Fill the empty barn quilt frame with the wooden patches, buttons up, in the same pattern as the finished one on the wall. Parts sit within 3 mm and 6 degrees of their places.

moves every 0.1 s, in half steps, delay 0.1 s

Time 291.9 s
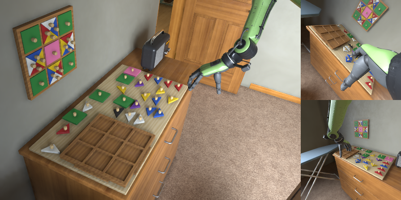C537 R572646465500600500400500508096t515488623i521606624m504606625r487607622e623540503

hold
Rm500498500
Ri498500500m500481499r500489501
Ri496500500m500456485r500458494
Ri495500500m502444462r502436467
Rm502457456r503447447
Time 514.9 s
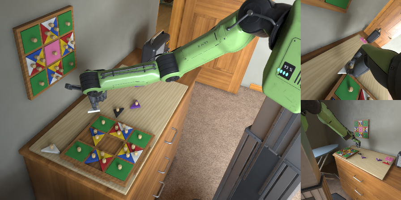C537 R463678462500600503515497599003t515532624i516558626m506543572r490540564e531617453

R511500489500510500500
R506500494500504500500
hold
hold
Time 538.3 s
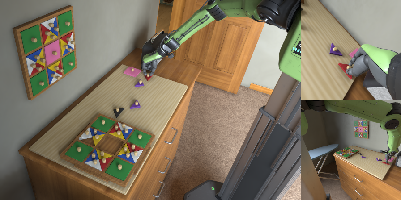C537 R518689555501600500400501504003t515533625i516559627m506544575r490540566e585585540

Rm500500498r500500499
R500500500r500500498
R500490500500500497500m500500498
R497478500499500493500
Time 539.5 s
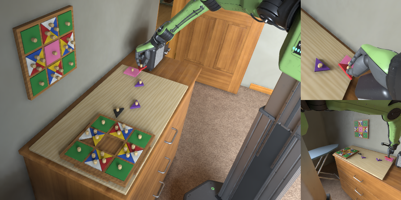C537 R506678559498600497403499525003t515533625i516558626m506544572r490540564e577575540

R467500510506534520500
R472500508504534518500
R475498505503534517500
R479498504503534517500
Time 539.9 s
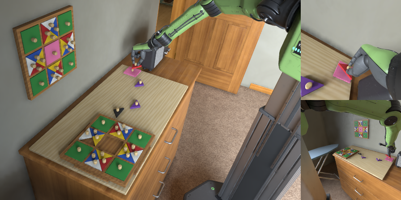C537 R499678561484599502413485547003t515533625i516558626m506544572r490540564e578581539

R482498501504534516500
R483498497503536514500
R484496493501536516500
R487496487500536514500
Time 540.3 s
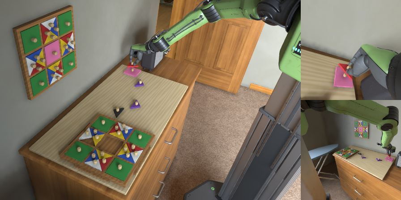C537 R495677562475596509429475566003t515533625i516558626m506544572r490540564e579587537

R489496483501536513500
R490498476500536511500
R493498470499536510500
R493498465500536508500
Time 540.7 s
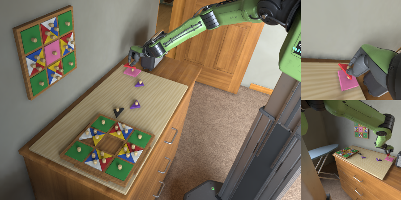C537 R493677557469594517454470583003t515533625i516558626m506544572r490540564e579596532

R495498458499538504500
R495500449497538503500
R496500442494538500500
R496500436493536499500
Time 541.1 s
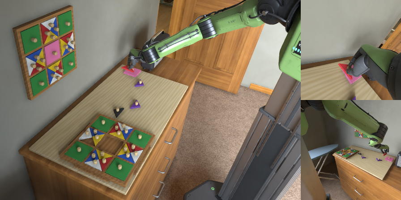C537 R492677548473593523478471593003t515533625i516558626m506544572r490540564e576605524

R498502429490536496500
R499502422487536493500
R499502414486534491500
R501502407483534491500
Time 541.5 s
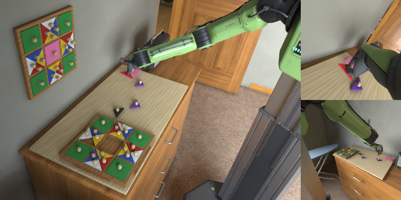C537 R492677534481596521499478598003t515533625i516558626m506544572r490540564e571611515

R502502400482532490500
R502500394482530490500
R504500395483526489500
R504500401483524489500
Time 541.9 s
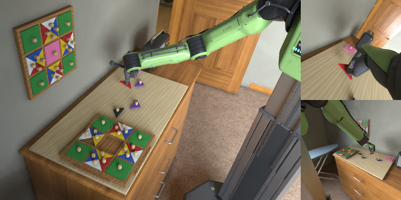C537 R492678513491599513520489597003t515533625i516558626m506544572r490540564e563616500

R502500414486520489500
R500500432489514491500
R502500453492508494500
R502500470496504496500
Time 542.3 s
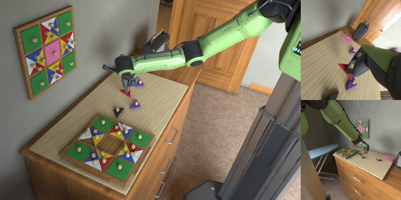C537 R493678497499600504531497595003t515533625i516558626m506544572r490540564e557617487

R500498486497502497500
hold
hold
hold
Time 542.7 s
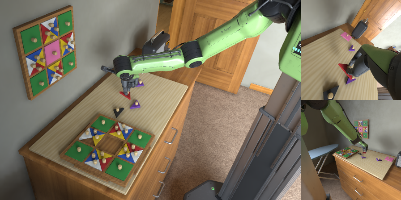C537 R493677494501600502533498594003t515533625i516558626m506544572r490540564e556617484

hold
B501500501
B507500510
B518500526
B531501546
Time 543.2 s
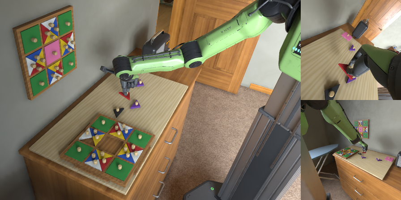C537 R492677491501600502531498595003t515533625i516558626m506544572r490540564e555617483

R494502491 B541502562
B546503570
R499500493 B547503569
B542503562
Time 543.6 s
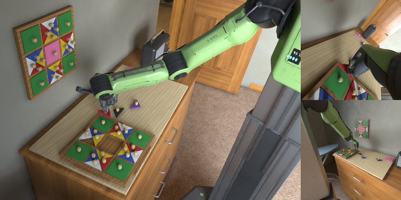C537 R469678447501600502513498599003t515533625i516558626m506544572r490540564e533617451

B533502549
B521501531
R503498506 B509501512
R501498510
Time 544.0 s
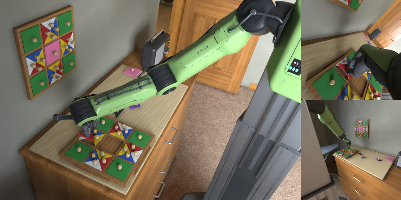C537 R462678423500600503503497600003t515533625i516558626m506544572r490540564e525617435

hold
hold
hold
hold
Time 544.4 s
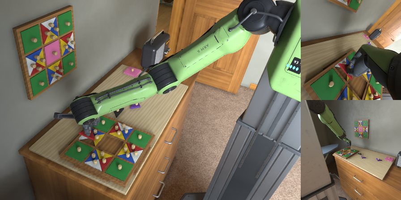C537 R462677425500600502503498600003t515533625i516558626m506544572r490540564e525617434

hold
hold
R501506504 B500500500
R500514506500502500500
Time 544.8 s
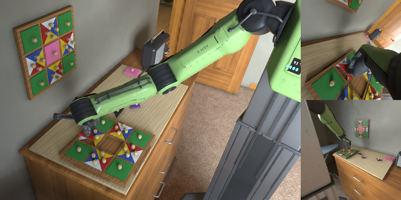C537 R462677425500600502503498600003t515533625i516558626m506544572r490540564e525617434

R500518503
R499514501
R500510500499500501500
hold
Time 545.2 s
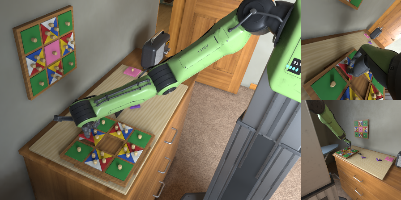C537 R462681426500600502504498600003t515533625i516558626m506544572r490540564e525617434

hold
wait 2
R499508501499500499500
R497514503499500496500
R499520501
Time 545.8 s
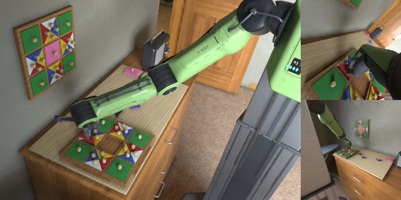C537 R462682426500600502504498600003t515533625i516558626m506544572r490540564e525617433

R500520500497500500500
R500520500
R501514501
R500508500
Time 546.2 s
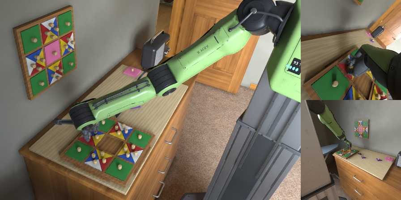C537 R462686426501600500504500600003t515533625i516558626m506544572r490540564e524617431

R500504500
R499502499500500500500
hold
hold
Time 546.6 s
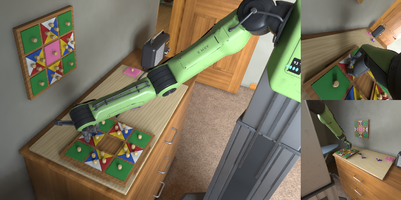C537 R462687426501600500504500600003t515533625i516558626m506544572r490540564e524617431

hold
R500498500t500501500i500498500
Rt499500500i500499500
R501498501t500498500i500501500
R501496501t500497500i500503500
R500492500t500496500i499505500
R500486500501500499500t500494500i499509500m500500501
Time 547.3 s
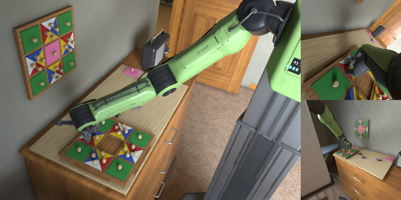C537 R462687426501600500504500600005t515531625i516559626m506544572r490540564e524617431

R501476499503500500500t500497499i499506499r500500501
R501468499503500500500i500504499m500500502
R500470500503500500500i500501499r500500502
R500480500
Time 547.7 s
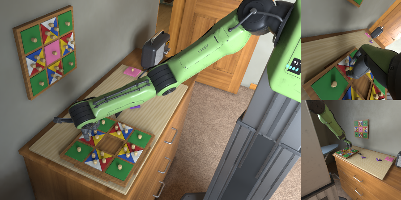C537 R462681426501600502504498600013t515527624i515566625m506544573r490540565e524617433

hold
R501498499
R500498500500500500500
hold
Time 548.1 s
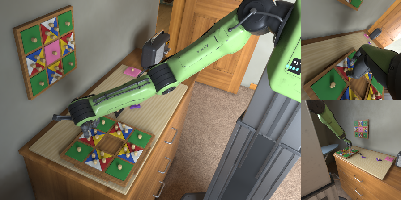C537 R462680426501600502504498600013t515527624i515566625m506544574r490540566e524617433

hold
hold
B500500497
B500500489
B500500476
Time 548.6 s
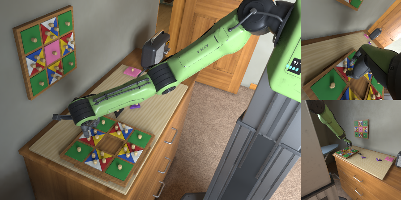C537 R462680427501600502504498600013t515527624i515566625m506544574r490540566e524617433

B500500463
R500502503 B500500451
B500500441
R500500503 B500500432
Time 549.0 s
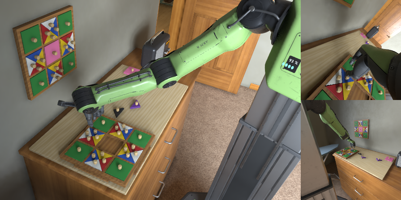C537 R464680445502600502515498599013t515527624i515566625m506544574r490540566e526617443

B500500426
B500500421
B500500418
B500500418
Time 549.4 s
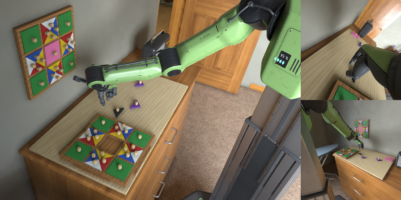C537 R475680484502600502539497592013t515527624i515566625m506544574r490540566e536617469

B500500419
B500500424
B500500430
B500500437
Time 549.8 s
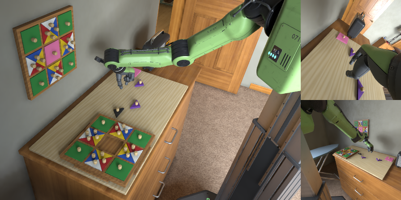C537 R490680512503600501556498583013t515527624i515566625m506544574r490540566e546617483

B500500447
B500500458
R500498497 B500500471
B500500483
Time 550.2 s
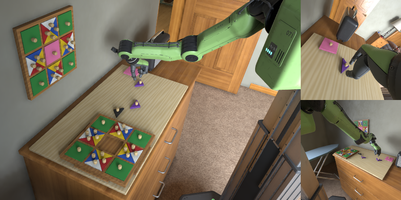C537 R506680532503600501568498573013t515527624i515566625m506544574r490540566e558617497

R499498496
R500500497
hold
hold
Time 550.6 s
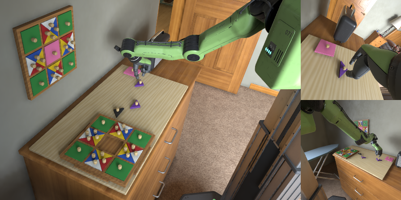C537 R507680533503600501569498573013t515527624i515566625m506544574r490540566e559617497

hold
R497500506500496500500
R493500513499490501500
R489498525499482501500
R483500537497474503500
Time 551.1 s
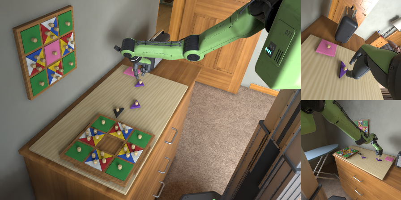C537 R507680534502600500566498575013t515527624i515566625m506544574r490540566e559616498

R478500547497466503500
R477500551497462503500
R478500552499462501500
R480498551500462500500
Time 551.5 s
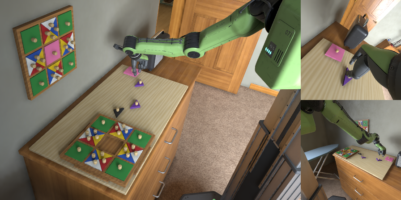C537 R502680542501600499548501588013t515527624i515566625m506544574r490540566e560615501

R480498551501462499500
R483498551503462500500
R484500549506462500500
R486500545506464500500
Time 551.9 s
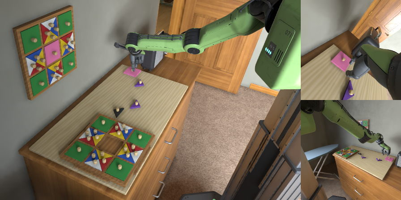C537 R498680553502600499523500597013t515527624i515566625m506544574r490540566e560612505

R488500540504470499500
R491500531504476499500
R494500520503484500500
R497500511503490500500
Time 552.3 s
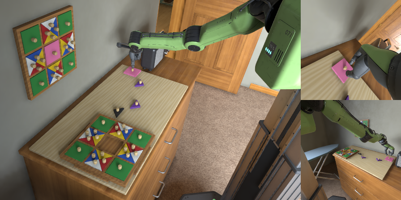C537 R496680562503600503501497600013t515527624i515566625m506544574r490540566e561610507

hold
R500498503
R500500500
hold
hold
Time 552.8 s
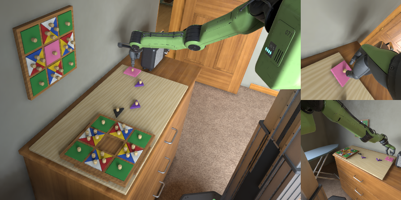C537 R496680563502600504497496600013t515527624i515566625m506544574r490540566e561610508

hold
R501510501500498500500
R503524503499496501500
R504538501496494501500
R501542501494494503500
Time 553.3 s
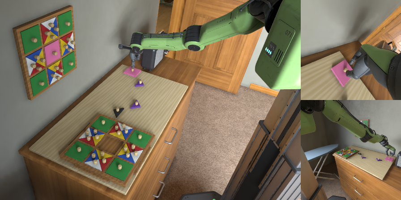C537 R496683564502600503495497600013t515527624i515566625m506544574r490540566e560610507

R501532501496494504500
R501520501
R503508500499498501500
hold
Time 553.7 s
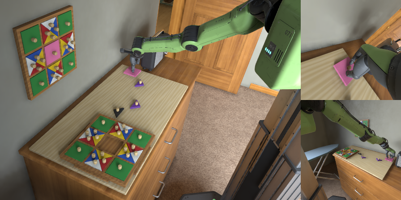C537 R496689564500600501491499600013t515527624i515566625m506544574r490540566e558610505

R499500499
hold
hold
hold
R500500500t500504500i500496500
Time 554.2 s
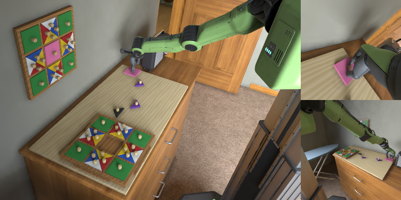C537 R496689564500600500491500600013t515527624i515566625m506544574r490540566e557609505

R500502500
Ri500496500
Rt500503500i500496500
Rt500503500i500496500
